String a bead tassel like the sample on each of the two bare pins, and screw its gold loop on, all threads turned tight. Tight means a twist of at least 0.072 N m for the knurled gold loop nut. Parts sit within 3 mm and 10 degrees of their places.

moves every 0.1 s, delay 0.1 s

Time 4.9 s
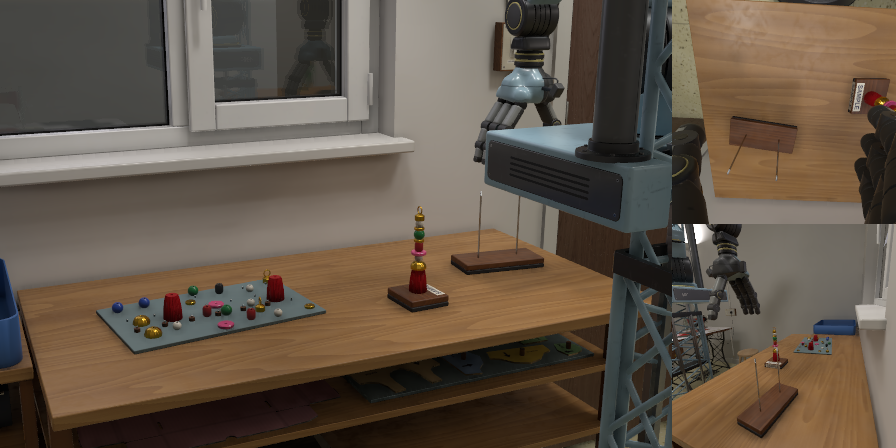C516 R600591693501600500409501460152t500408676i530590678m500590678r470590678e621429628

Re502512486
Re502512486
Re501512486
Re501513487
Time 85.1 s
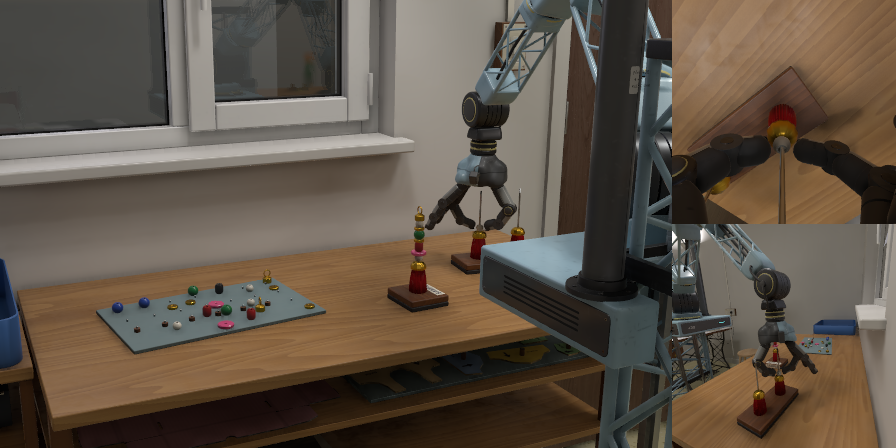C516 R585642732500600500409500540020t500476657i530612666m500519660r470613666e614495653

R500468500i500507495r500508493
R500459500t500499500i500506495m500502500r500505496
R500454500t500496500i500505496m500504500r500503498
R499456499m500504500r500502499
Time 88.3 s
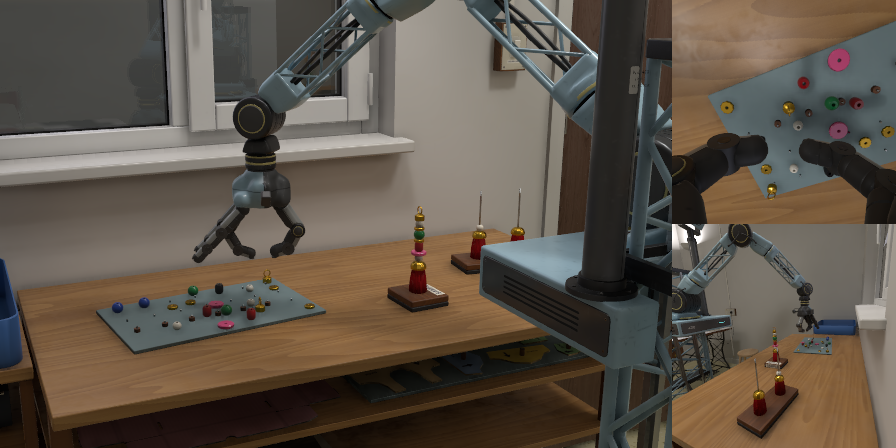C516 R462636655500600500401500487027t500473658i530625657m500524660r470623659e551497626

R455510470500494500500e471523492
R455510470500494501500
R456511472500494501500
R456511472500494501500
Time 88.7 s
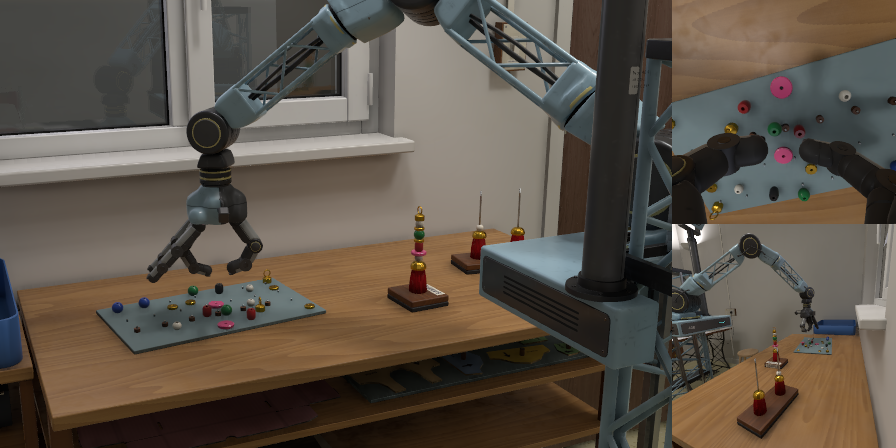C516 R442641642501600500403500478027t500473658i530625657m500524660r470623659e537507622

R461514474500495501500
R468516479501496501500
R480516488501497501500
R491514494500498501500
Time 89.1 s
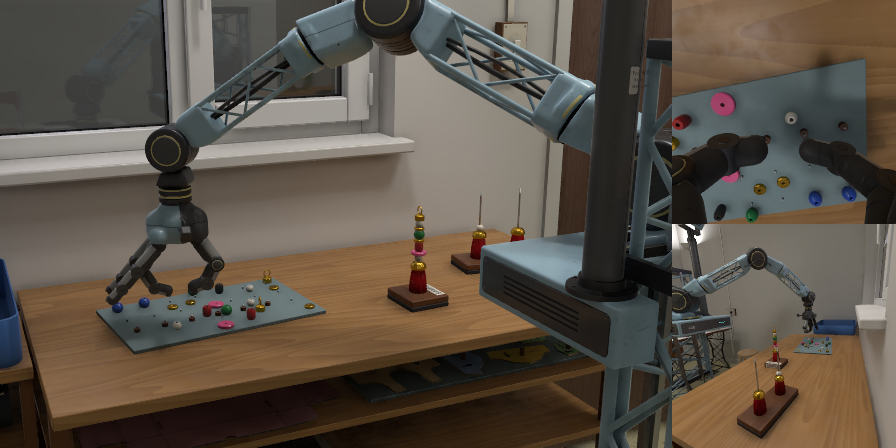C516 R426647632501600500404501470027t500473658i530625657m500524660r470623659e525519617

R498508499
hold
hold
hold
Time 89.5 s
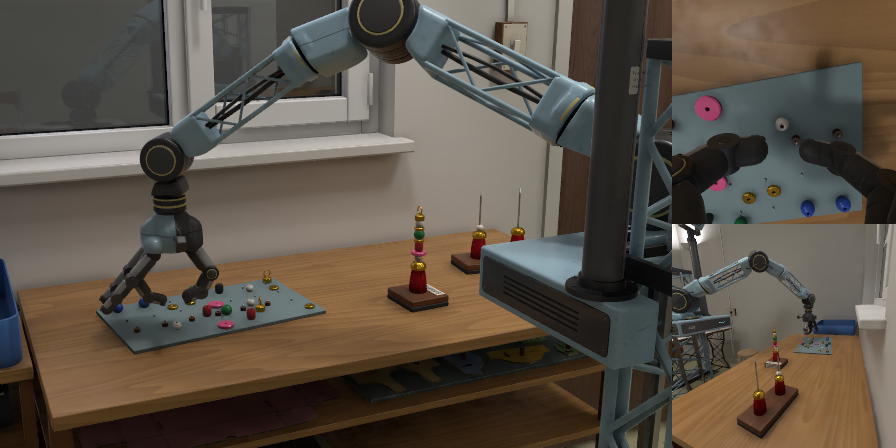C516 R425650631500600500405500469027t500473658i530625657m500524660r470623659e523522616

hold
hold
R500508500
R500516500
R501523500
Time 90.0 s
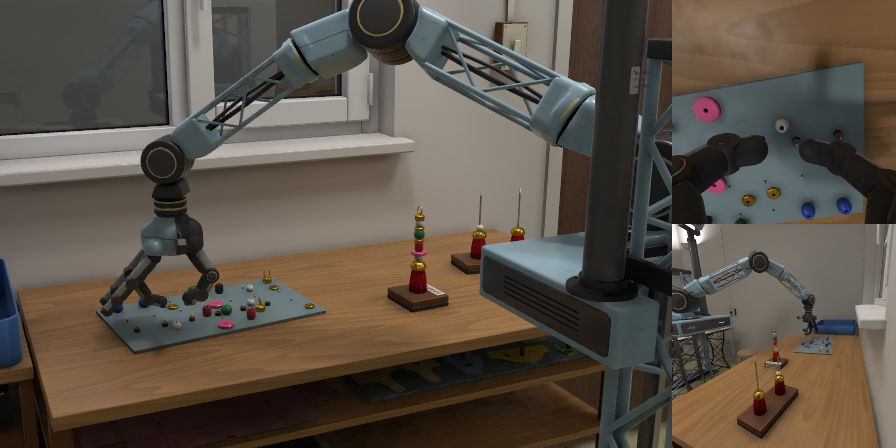C516 R425653632500600500405500469027t500473658i530625657m500524660r470623659e522523616

R501524500
R500520500
R500515500
hold
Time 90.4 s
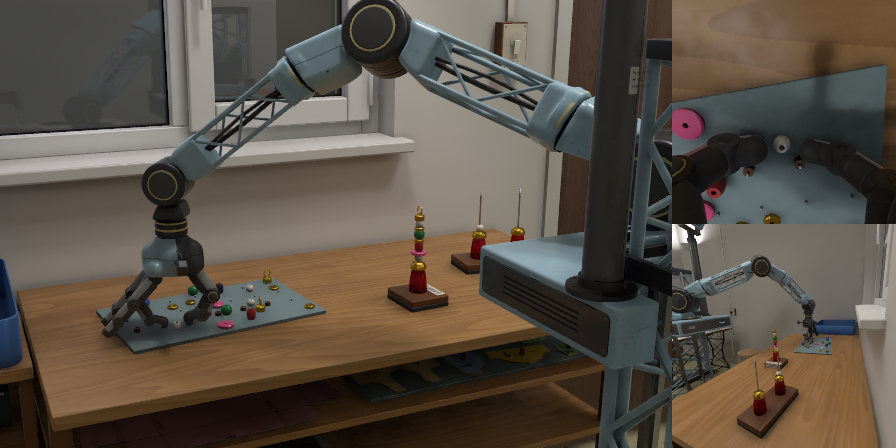C516 R425662631500600500405500469027t500473658i530625657m500524660r470623659e520529617

R501502500
hold
hold
Rt500502500m500498500r500502498
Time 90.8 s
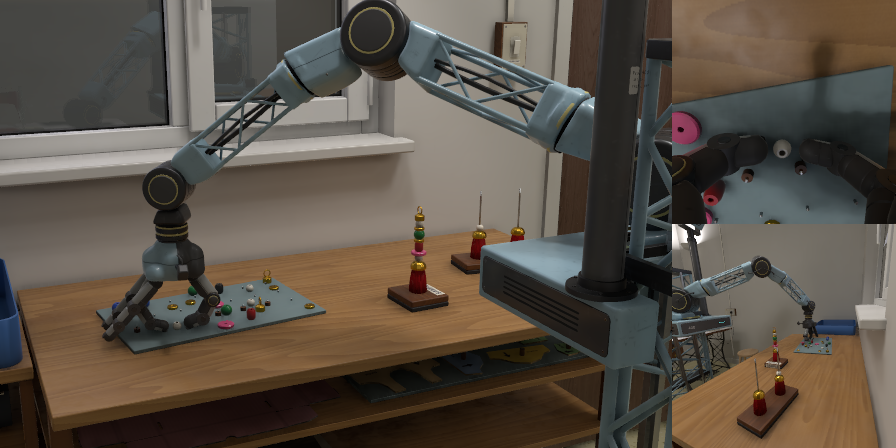C516 R425664631500600500405500469027t500473658i530625657m500524660r470623659e519530617

R500499500t500505500m500495500
Rm500495500
Rt500504500m500495500
Rt500503500m500495500
Rt500503500m500495500
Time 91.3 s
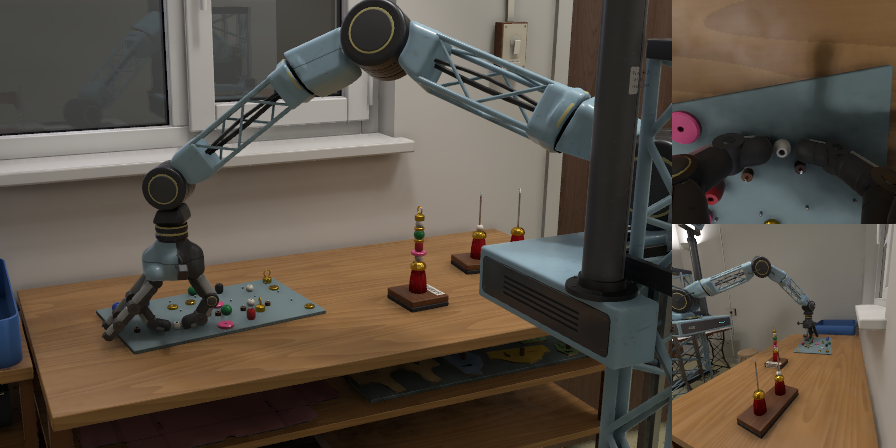C516 R425663631500600500405500469018t500478658i530625657m500519660r470622659e519530617

Rt500503500m500495500
Rt500504500m500495500
Rt500500499m500499499
Rt500501498i500498501m500496497r500501499
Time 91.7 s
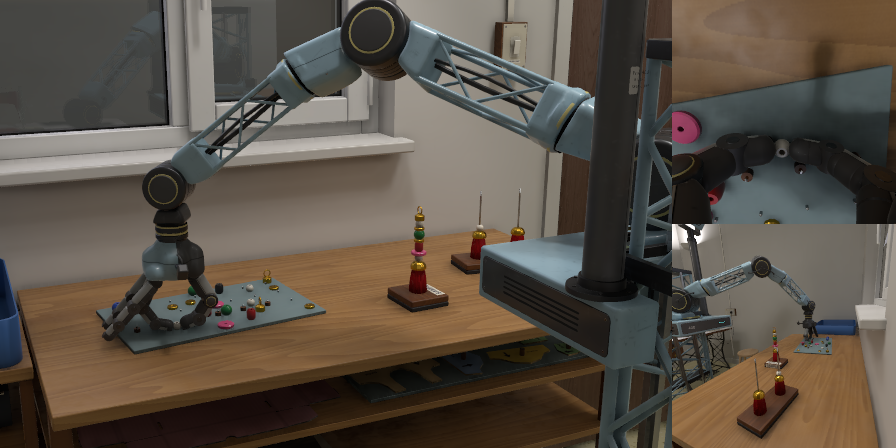C516 R425663631500600500405500469011t500480658i530625657m500514661r470622660e519530617

Rt500503498i500494505m500494496r500497502
Rt500504498i500493506m500493496r500493506
Rt500505498i500492506m500493497r500492506
Ri500492506r500494504
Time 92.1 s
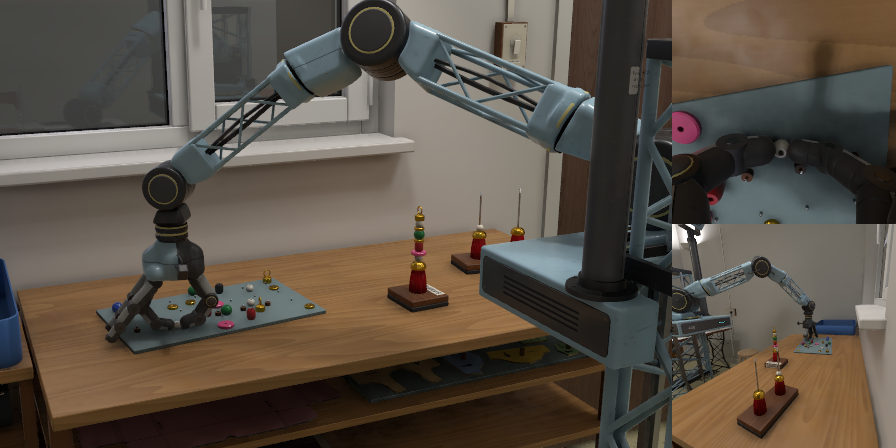C516 R425663631500600500405500469010t500480658i530619662m500513659r470616665e519530617

Ri500492506r500494505
Rt500505498i500492505m500493497r500492505
Ri500492505r500492505
R501499501i500492505r500492505
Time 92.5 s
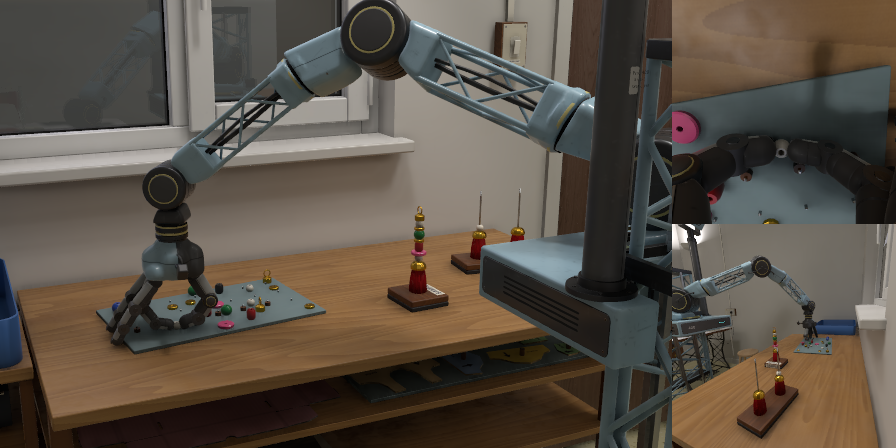C516 R424663631499600500405499469009t500481658i530609669m500513660r470614666e519529617

R501495501500500499500i500492505r500492505
R502489501i500492504r500492505
R502480500i500494503r500492505
R503473501500501500500i500496502r500492505
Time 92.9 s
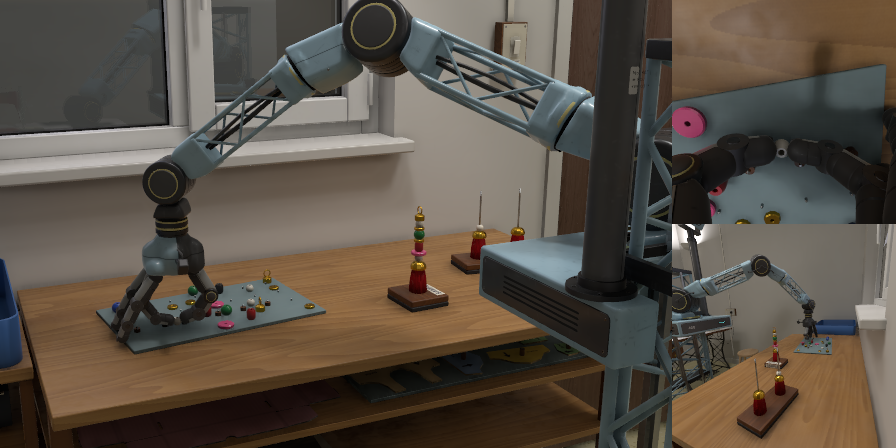C516 R425660632500600500405500469009t500481658i530600674m500513660r470606671e520528617

R511471506500502500500i500496502r500492504
R520473513500504499500
R531476519500505499500
R539479524500506500500i500498500r500497501
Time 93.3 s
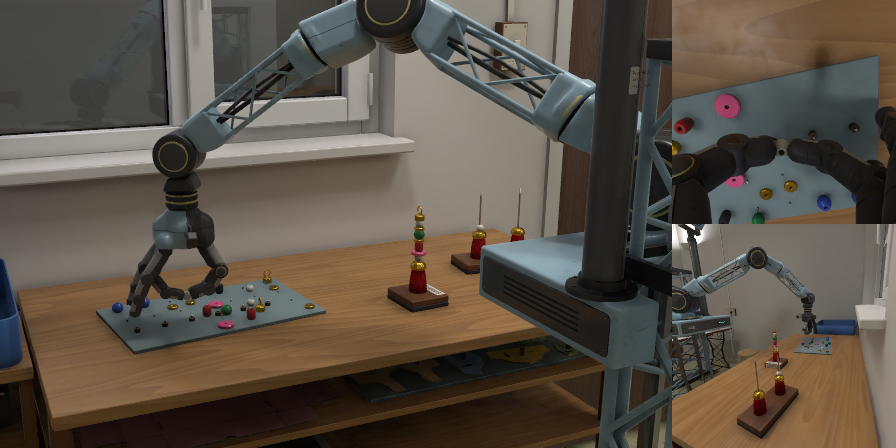C516 R431648635500600500404500473009t500481658i530596676m500513660r470598675e526518617

R544482526500506500500
R545484526499506500500e532474515
R544486526499505499500e532477514
R544486527500505499500e531478511
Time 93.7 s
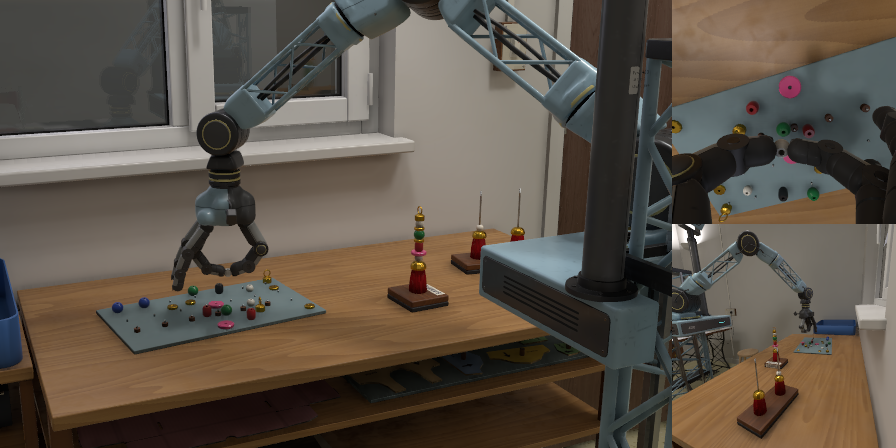C516 R450641646499600500402499482009t500481658i530594676m500513660r470595676e539505622

R544486526500506499500e531478508
R545486527500506499500
R545486527500506499500
R544486526499506500500
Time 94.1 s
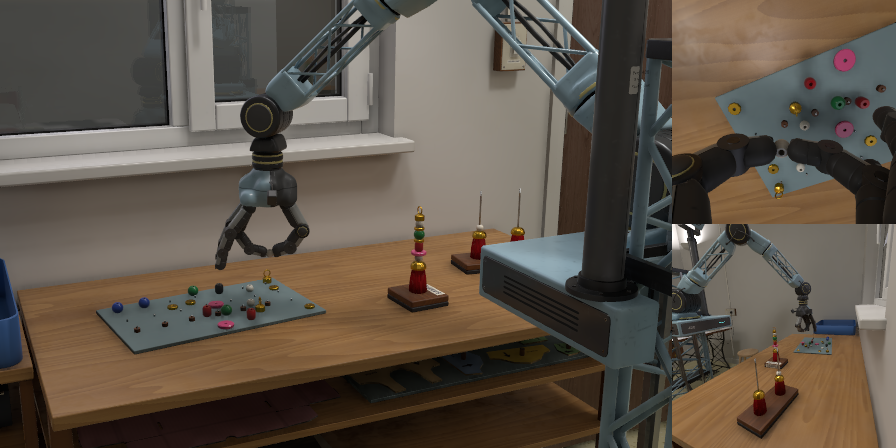C516 R470635658500600501400500491009t500481658i530594676m500513660r470595676e553495626

R544486526499506500500
R545486527500506499500
R545486527500506499500
R544486526500506499500
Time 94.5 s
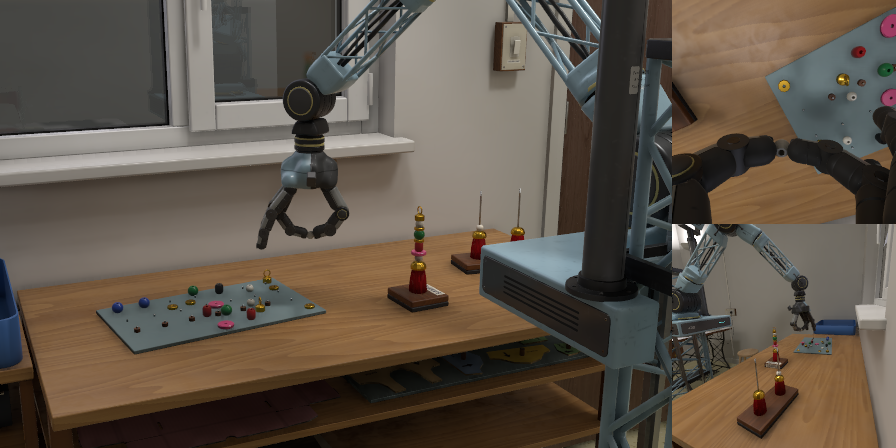C516 R490628669499600500400499500009t500481658i530594676m500513660r470595676e567486628

R544486527500505499500
R544486527500505500500
R545487526499506500500
R545486527500506499500
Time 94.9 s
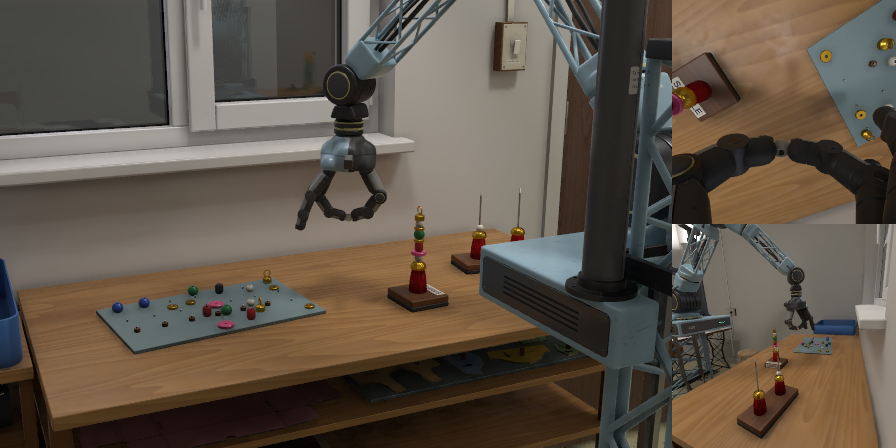C516 R510622681499600500400499508009t500481658i530594676m500513660r470595676e580480628

R544487526500506499500
R544486526500506500500
R545486527500506500500
R545486528500506499500
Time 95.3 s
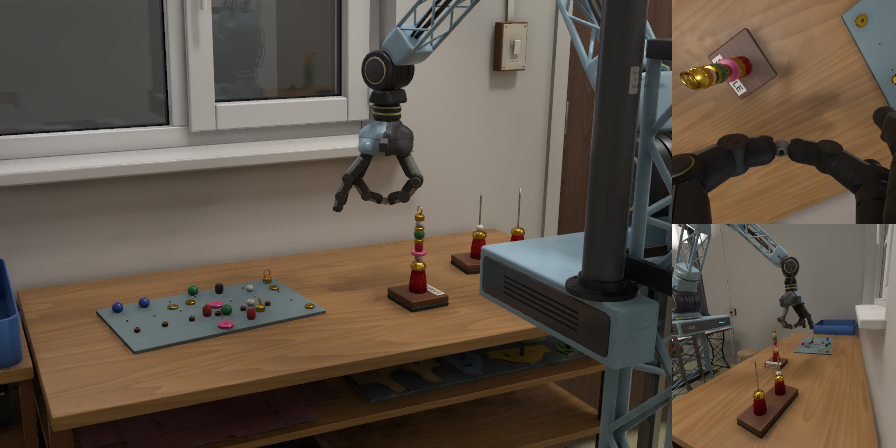C516 R530616692499600500402499517009t500481658i530594676m500513660r470595676e592476627

R544487527500506499500
R544488527500506500500
R545489527500506500500
R546490527500506499500
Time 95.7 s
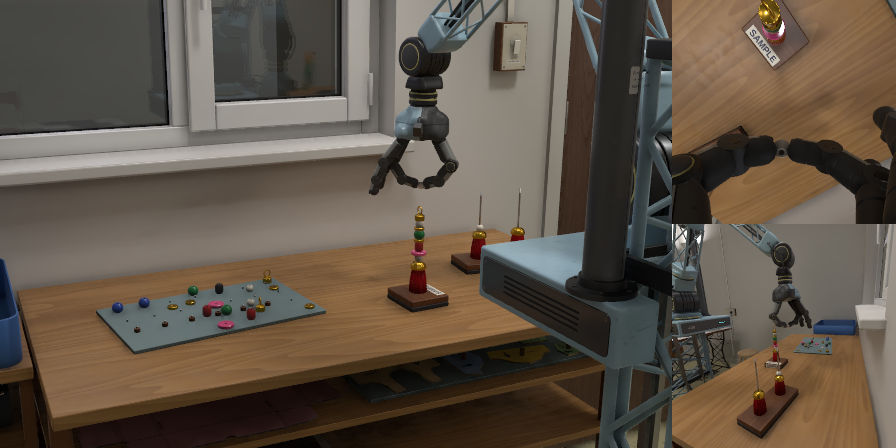C516 R549611704499600500404499526009t500481658i530594676m500513660r470595676e601474627

R546492527500506499500
R546493527500506500500
R546494527500505500500
R545496528500505500500
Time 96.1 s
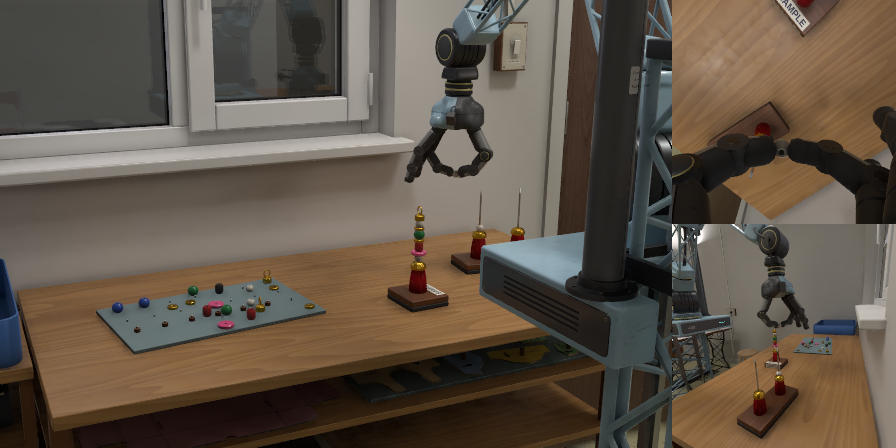C516 R570607716500600500406500535009t500481658i530594676m500513660r470595676e610474629

R545498528500506500500
R546499527500506499500
R546500527501506499500
R545501527501506500500
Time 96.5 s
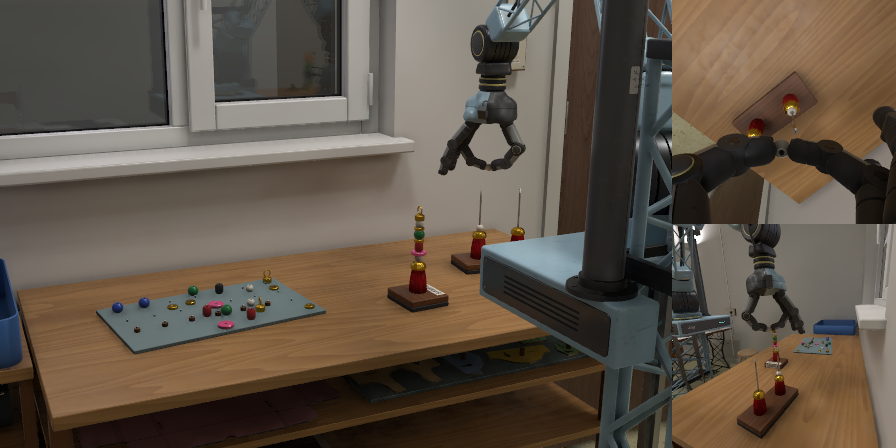C516 R590606728500600500410500543009t500481658i530594676m500513660r470595676e617477633

R541504524500505500500
R535506520500504500500
R523509514500503499500
R513510508501502499500
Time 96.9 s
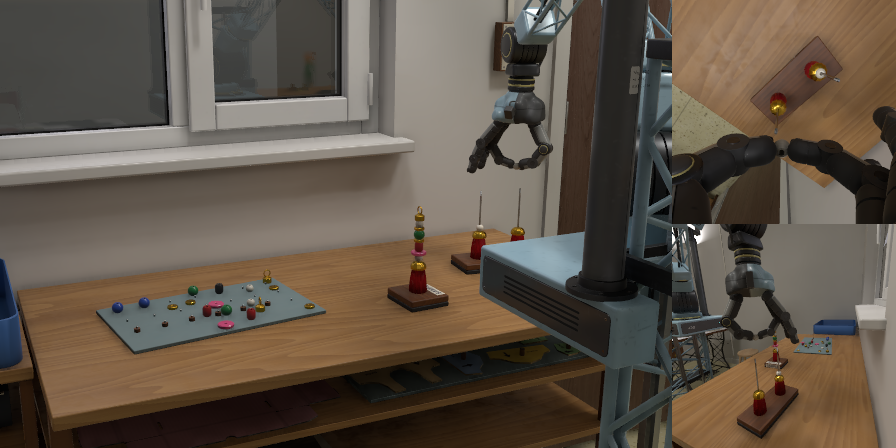C516 R607608737499600500413500549009t500481658i530594676m500513660r470595676e624481639

R505507503
hold
hold
R499499500500501500500
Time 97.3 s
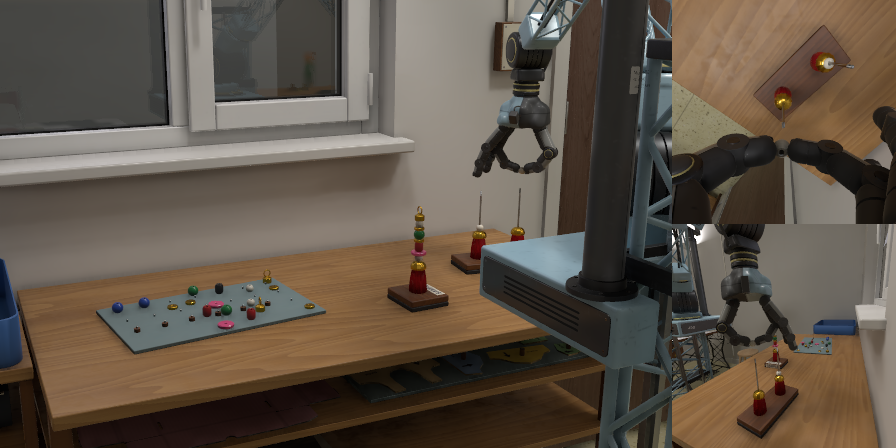C516 R609610739500600500414500550009t500481658i530594676m500513660r470595676e625483641

Re504501501
R500500500500500500500
hold
R500501500
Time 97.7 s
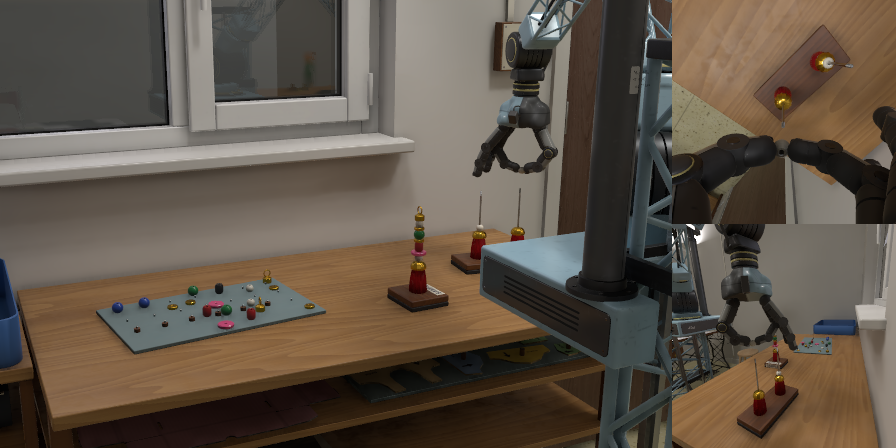C516 R609610739500600500414500551009t500481658i530594676m500513660r470595676e626483641

R500506500
R500513500
R499516499
R499515499
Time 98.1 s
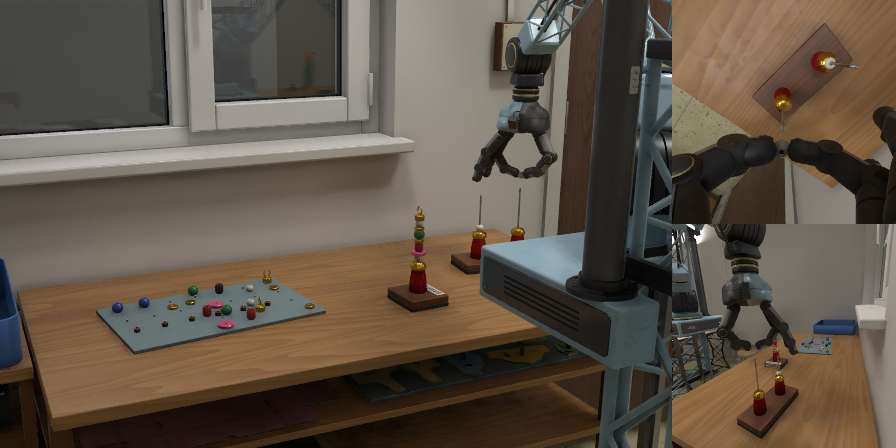C516 R609614739500600500414500551009t500481658i530594676m500513660r470595676e626484642

R500512499
R500509500
R501506501
R501505501
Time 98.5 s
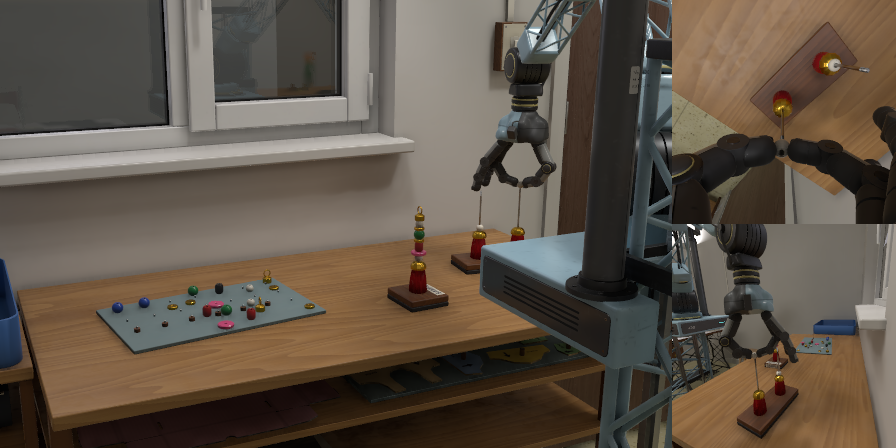C516 R608619739500600500414500551009t500481658i530594676m500513660r470595676e626486644

R501504500
R500504500
hold
R500501500
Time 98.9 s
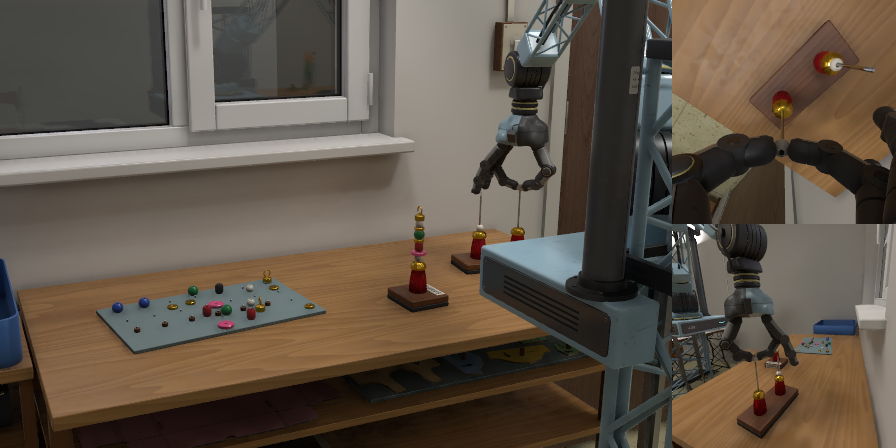C516 R609621739500600500414500551009t500481658i530594676m500513660r470595676e626487645

hold
hold
R500508500
R500516500
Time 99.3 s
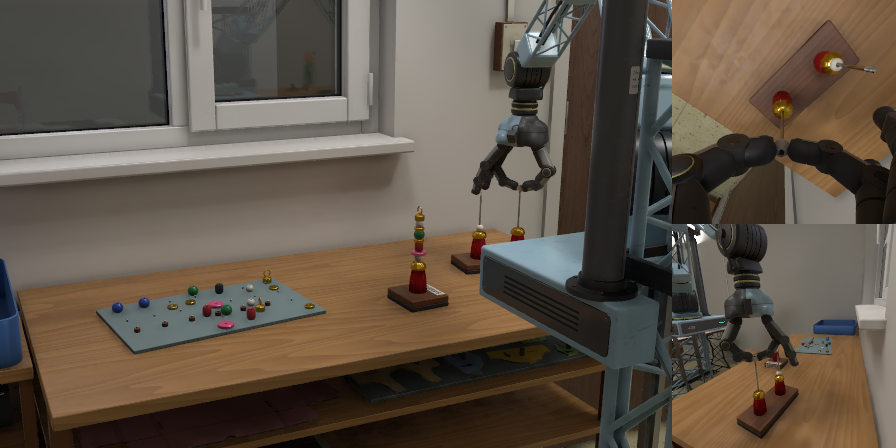C516 R609621739500600500414500551009t500481658i530594676m500513660r470595676e626487645

R500526500
R501532500
R501534500
R500532500t500504498m500495498
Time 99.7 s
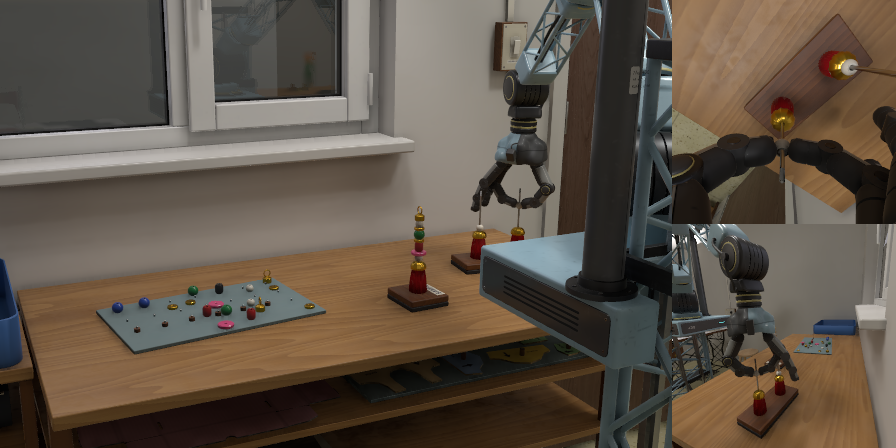C516 R609633739500600500414500551009t500481658i530594676m500513660r470595676e626492649

R500524500t500501499m500498499
R500516500t500499500m500500499
R500508500m500501500
Rt500499500
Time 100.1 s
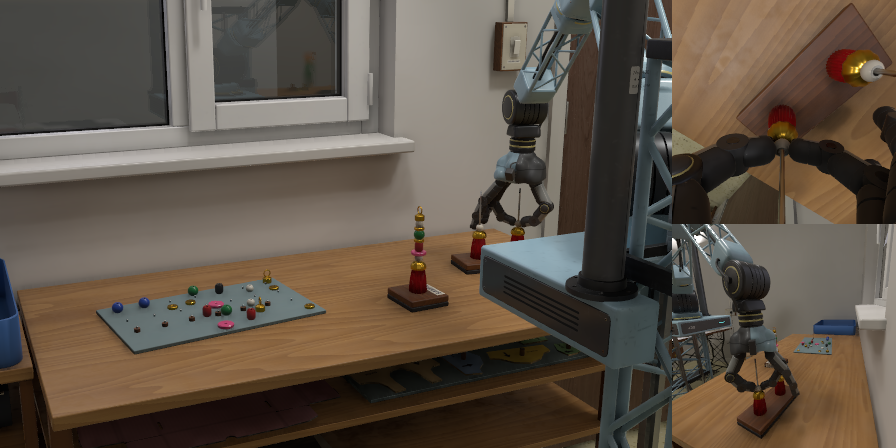C516 R609643739500600500414500551011t500480658i530594676m500514660r470595676e625497654

Rt500499500m500501500
Rt500496500i500502499m500503500r500502499
Rt500495500m500505500
hold
R500499500t500499500i500513493r500514493
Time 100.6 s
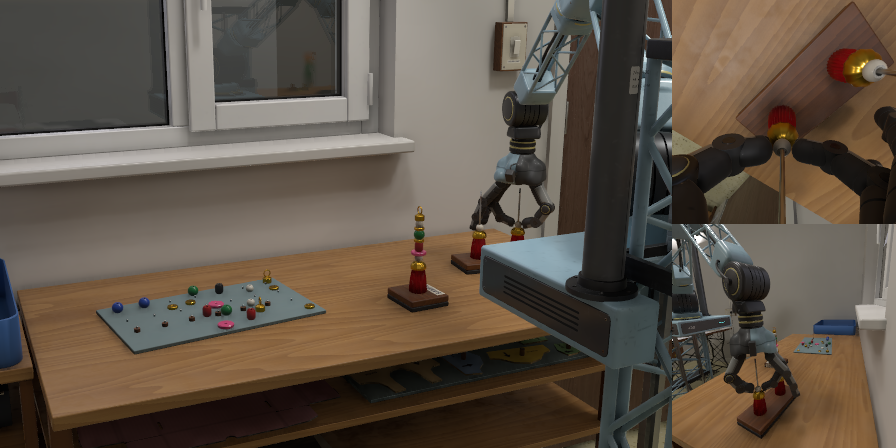C516 R609643739500600500414500551019t500477658i530596675m500518660r470596675e625497654

R500491500t500501500i500516491r500520488
R500481500i500521487r500519488
R500469499r500515489
R500460500t500499500i500510493m500502500r500510492
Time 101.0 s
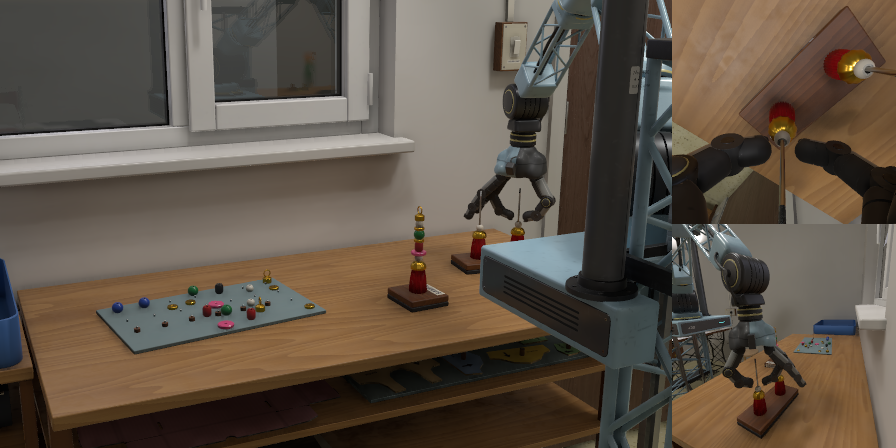C516 R609637739500600500414500551020t500477658i530614665m500520660r470616664e625495653

R500455500t500496500i500507495m500505500r500506495
R499455500t500492500i500506496m500509500r500503497
R496463498t500490501m500510500
R492472494499499500500i500501499m500507500r500501499
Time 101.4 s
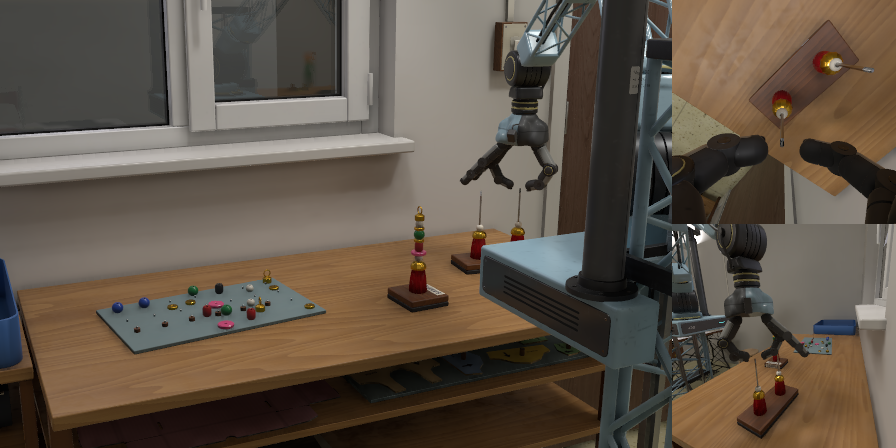C516 R608618739500600501414500551031t500472658i530624657m500526660r470623658e625487645

R481480487499498500500t500496500
R470485480500497500500i500502498
R460491475500496500500i500503497
R456495472500496500500
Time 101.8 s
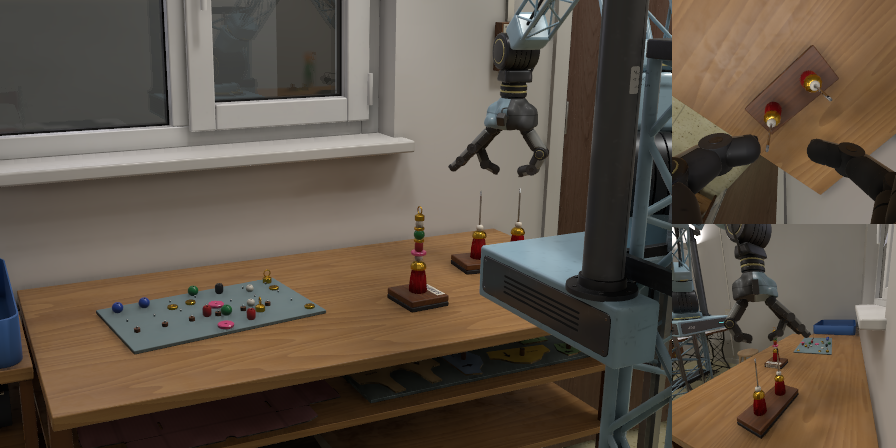C516 R598610732500600501412499548041t500467658i530622659m500531660r470624657e622480638

R455499470499497500500
R455499470499497500500
R454500470500496500500i500504496
R454500470500496500500
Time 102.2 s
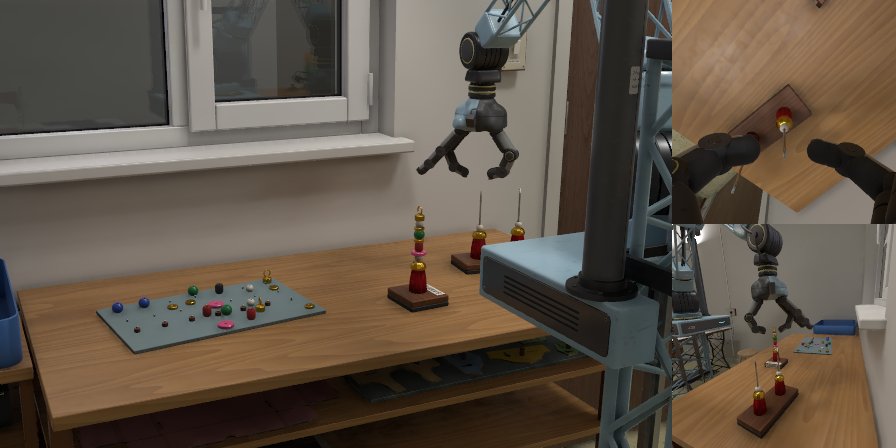C516 R578610719500600500410500543042t500466658i530622659m500531660r470624657e614476632

R455500470499497500500
R455500470499497500500
R454499470500496501500
R454499470500496501500
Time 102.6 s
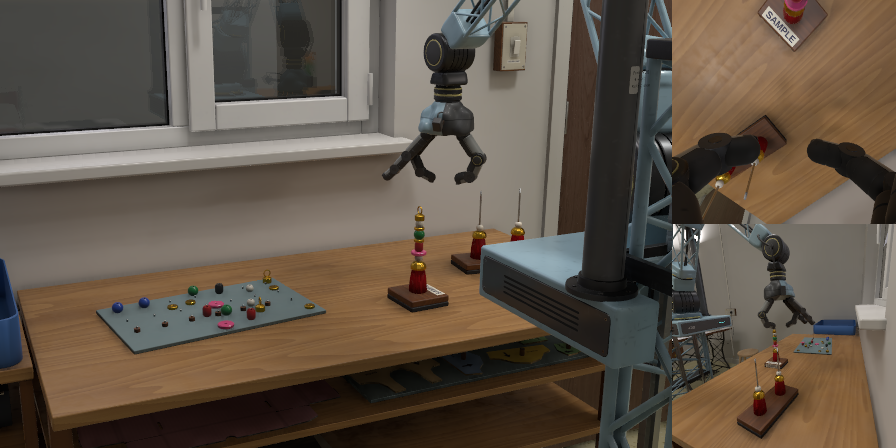C516 R558610706500600500407500538042t500466658i530622659m500531660r470624657e606473626

R455500471500496500500
R455501470499497500500
R455500469499497500500
R455499470500496500500
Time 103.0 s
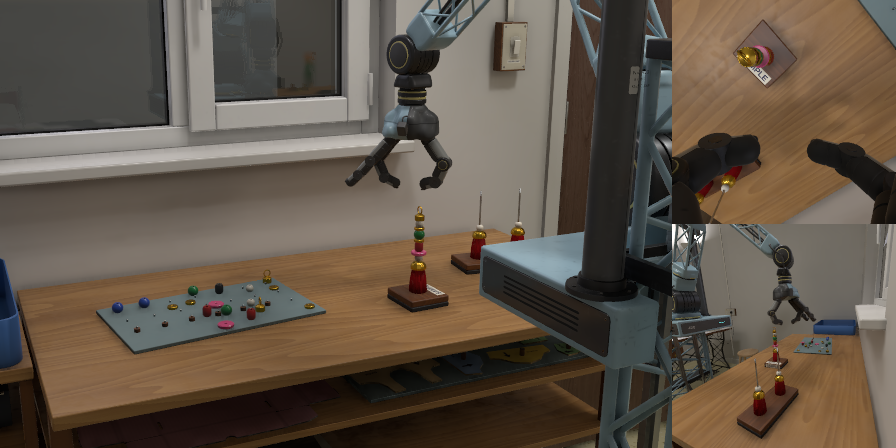C516 R538610693500600500406500533042t500466658i530622659m500531660r470624657e597471622

R455500471500496501500
R455502471500496501500
R456505471500497500500e481505499
R455508470500497500500
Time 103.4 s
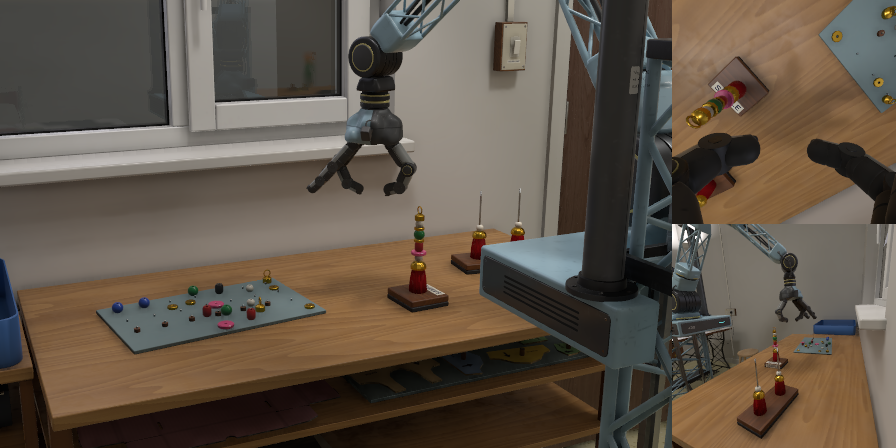C516 R518610681500600500404500527042t500466658i530622659m500531660r470624657e589472620

R456511470499496500500
R456513471499496501500
R457515472500496501500
R458518471500496500500
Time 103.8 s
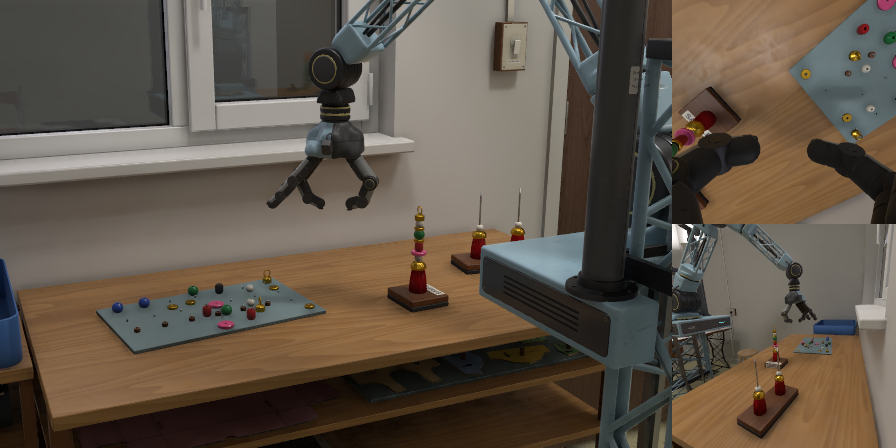C516 R498615668500600500403500522042t500466658i530622659m500531660r470624657e578476620

R458520472500497500500
R459523473500497501500
R460524474500496501500
R461525474500496501500
